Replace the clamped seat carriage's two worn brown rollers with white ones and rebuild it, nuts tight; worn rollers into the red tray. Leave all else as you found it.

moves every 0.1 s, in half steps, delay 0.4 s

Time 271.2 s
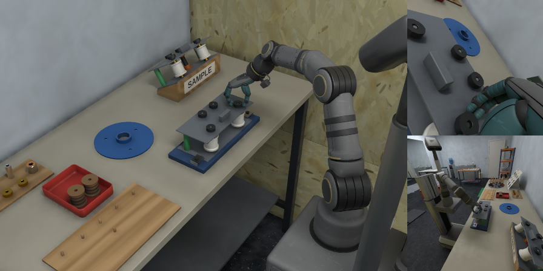C537 R522722592500600499404500527030t513518604i520561606m505561605e576660517

R557500502500498500500t508512500
R556500571499514498500t503504500
R509502591497522499500t501500500
R467504572499520498500m498492499
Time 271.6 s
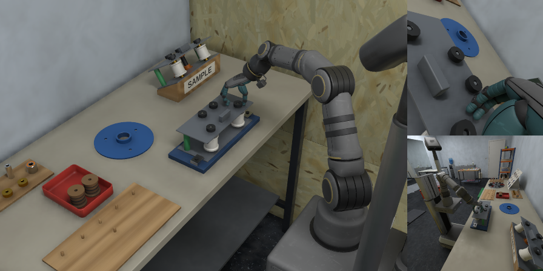C537 R519722590500600500403500526038t506510604i520561606m505561605e576659516

R443502498500504500500t499498500i499493499m499495499
R441500429503486501500m500499500
R491498409503478501500i500499500
R535498427500480500500t507504500
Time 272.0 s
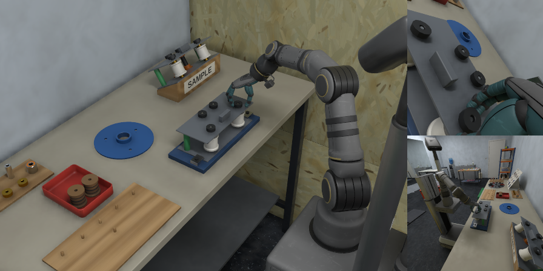C537 R525722593500600500404500527033t513520605i521566606m506564606e577660517

R558498499500498500500t511510500
R555500569498514501500t504504500
R509502591498522501500t501501500
R467504572499520498500t499500500
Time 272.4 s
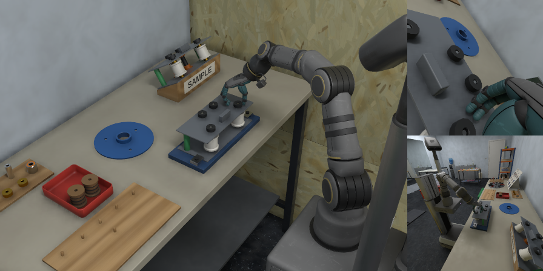C537 R519723591500600500403500526037t504510604i520560605m505560605e575659516

R444504500499504498500i498494499m499495499
R444500429502486499500m500499500
R491498409502478499500
R535498427500480500500
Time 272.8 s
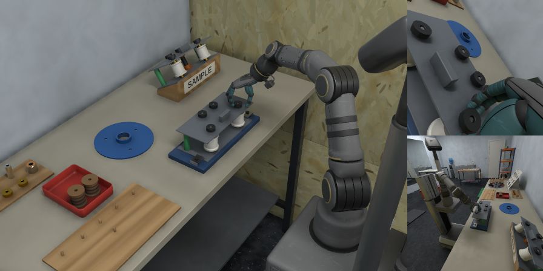C537 R525722593499600500404499527034t514518605i522566606m506564606e577660517

R556500500500498500500t510509500
R556502571498514501500t503504500i500501500
R509502591498522501500t501501500
R467504572500520500500t499500500m498493498
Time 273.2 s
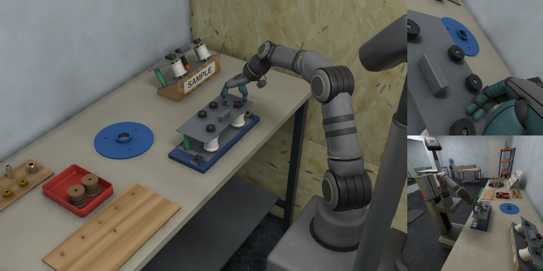C537 R519723590500600500403500526037t505510604i520560605m505560605e575659516

R444502500500504500500i499494500
R442500431502488499500i500497500
R491498409502480499500i500499500
R535498427500480500500
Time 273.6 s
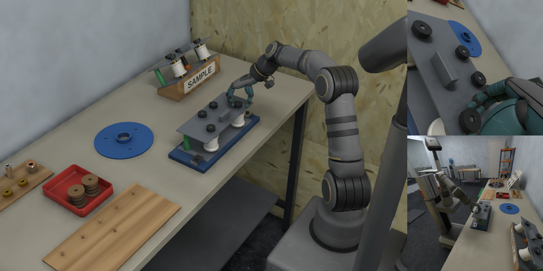C537 R525722593500600499404500527034t514519605i521566606m506565606e577660517

R557498497500498500500t510509500
R555500569498514501500t503504500
R509502591498522501500t501501500
R468504573499520498500m499493499
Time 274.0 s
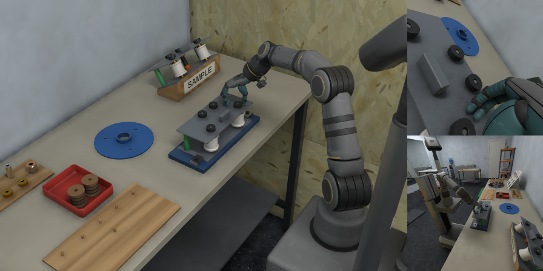C537 R519723593500600500404500528036t504512604i520561606m505560605e575659516

R444502500500504500500i499494499
R444500429502486499500m500499500
R491498409502478499500t499500500
R531500425500480500500t506504500
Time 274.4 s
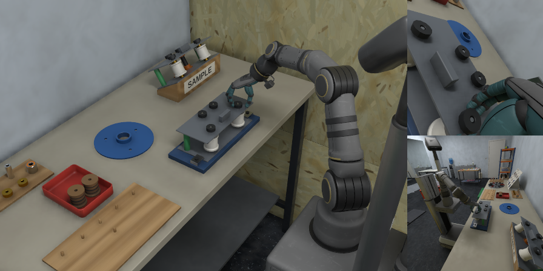C537 R525722593499600500404500527034t513518605i521566606m505564606e577660517

R532500480500494500500t510509500
R519500531498508501500t503504499
R499502544t501501500
R495500535t499500500
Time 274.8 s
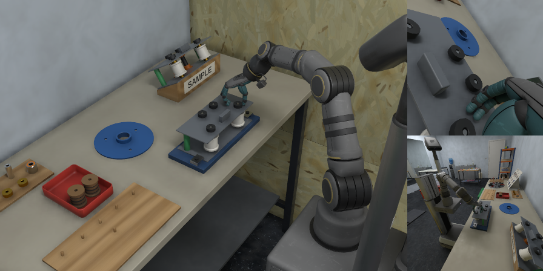C537 R519723593500600500404500528036t504511604i520560605m505560605e575659516

R497500517500504500500
hold
hold
hold
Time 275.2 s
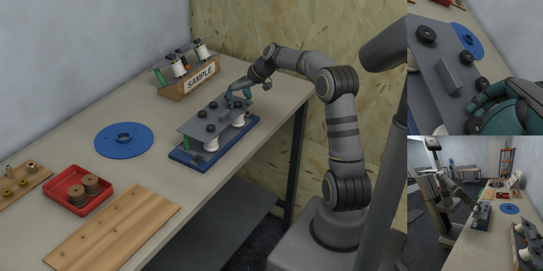C537 R522723589500600500403500525030t514519604i520560605m505562605e577658515

R501500502500478500500
R501500502500460500500t500503500i500498500m500498500
R501500502500460500500t500505500i500496500m500495500
hold
Rt500499500i500496500m500495500
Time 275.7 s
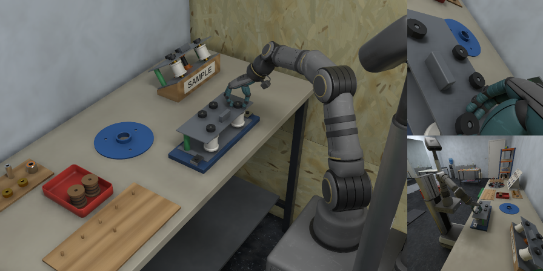C537 R522723591500600500404500527030t513518604i520560605m505560605e576659517

Rt500506499i499498500m500498499
R500500500500498500500t501519494i499493498m500493497
Rt502531488i498488496m500488494
Rt502532487i498486495m499486494
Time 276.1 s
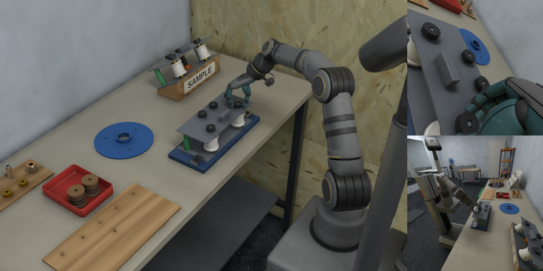C537 R522723592500600500400500510025t513520605i520558605m505558605e576662521

Ri498485495m499485494
R497498499500502500500
R498498501500504500500
R498500501500508500500
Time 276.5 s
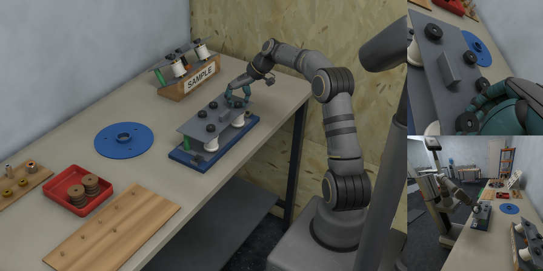C537 R522723592500600500400500508022t514522604i520557605m505557605e576663521

R498500501500514500500
R498498501500526500500
R498498501500540500500
R498498501500552500500
R498500501500560500500
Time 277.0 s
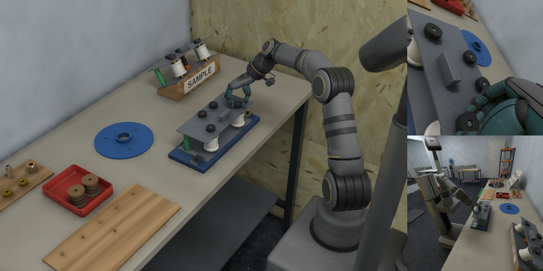C537 R522723592500600500400500509022t514522604i520557605m504556605e576662521

R498498501500564500500
R499498503500566500500
R499498503500566500500
R501498504500564500500t510531487
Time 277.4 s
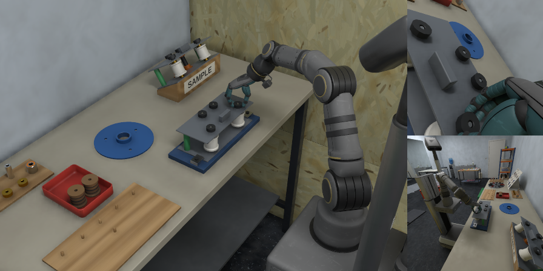C537 R522723591500600499403500526021t511522604i520556605m504556605e576659517

R501498504502562499500
R501498504502560499500
R501498504502552499500t513531487m500483493
R502498503501542502500
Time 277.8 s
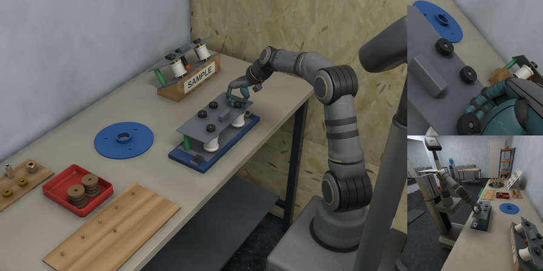C537 R522723591500600499417500555021t507522604i520555604m505557605e575655510

R502498503501528502500t515531487
hold
Rt517531486m497483492
hold
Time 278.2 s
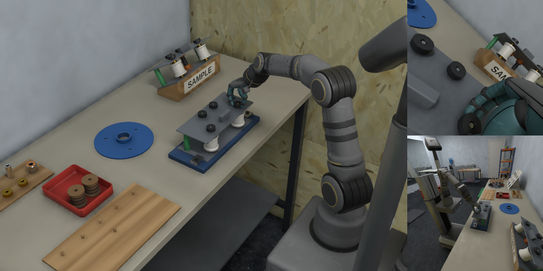C537 R522723591500600499437501578021t506523604i520554604m505558605e572653505

Rt519532486m497482492
hold
Rt515524491i497491497m500487495
Rt505509498i499497499m501496498
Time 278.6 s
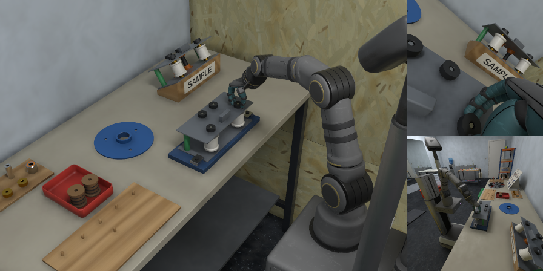C537 R522723591499600500446500584020t505523603i521554604m507558605e571653503

Rt499500500i500501500m501501500
Rt500499500i500501500m500502500
Rt500498500i500502500m500502500
R501500502t501498500m500503500
Rt502493500i499505500m500505500
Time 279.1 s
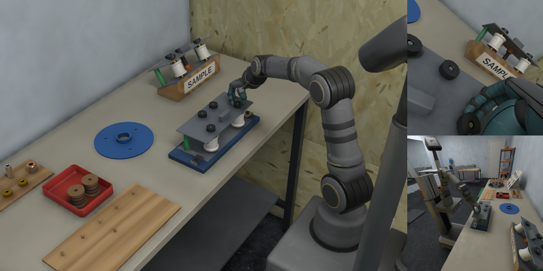C537 R522723591499600500446500584022t505522603i521555605m505558605e571653503

Rt505493500i499509500m500505500
Rt506495501i499507501m500503500
Ri499503501
R500494500t504498500i499502500m500502500
R500468500t502494500i499506500m500506500
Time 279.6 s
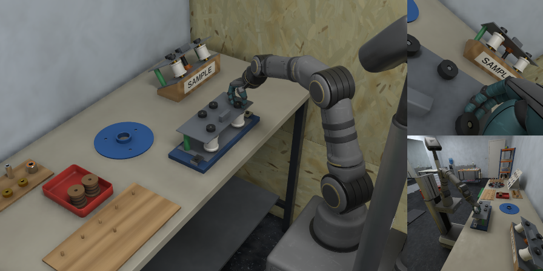C537 R522723592499600500447500585028t505519604i522558605m505562605e571653503

R505434497500496500500i500506500
R518394487500488500500t501496500
R534368479500480500500
R544370469500478500500
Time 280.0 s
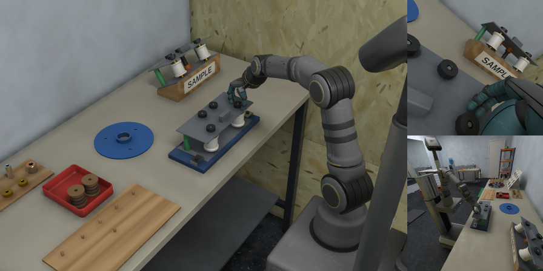C537 R522723592500600500447500585038t511513604i520565606m505565605e571653503

R546386468500482500500
R533424474499488498500
hold
hold
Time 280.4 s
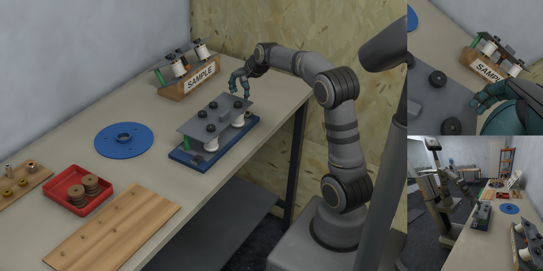C537 R524710590500600500444500583049t512508604i520570606m505570605e573651500

hold
hold
hold
hold
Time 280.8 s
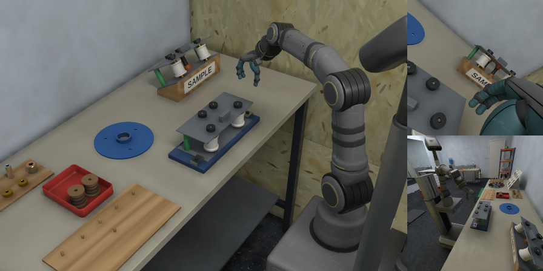C537 R530696586500600500437500578049t513508604i520570606m505570605e577649495

hold
R501500502
hold
R499500503
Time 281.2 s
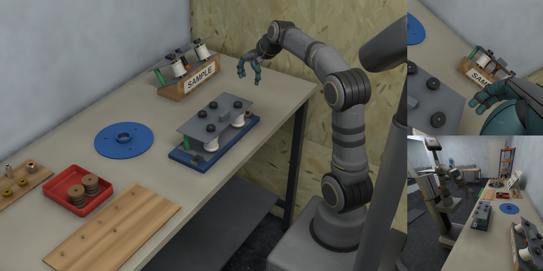C537 R530695586500600500437500577049t513508604i520570606m505570605e577649494

hold
hold
hold
hold
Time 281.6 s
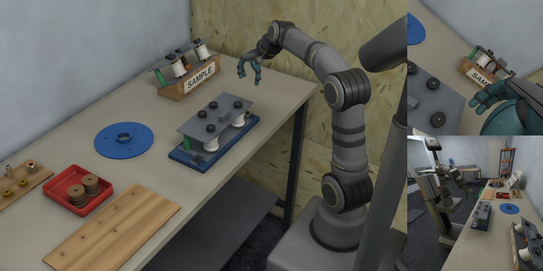C537 R530695586500600500437500577049t513508604i520570606m505570605e577649495

hold
hold
hold
hold
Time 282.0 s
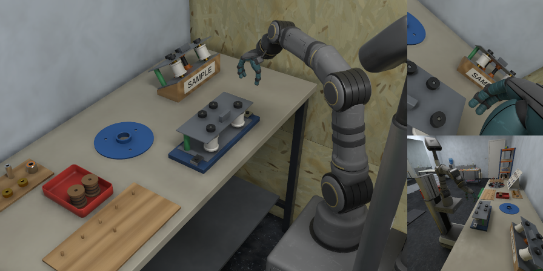C537 R530695586500600500437500577049t513508604i520570606m505570605e577649495

done
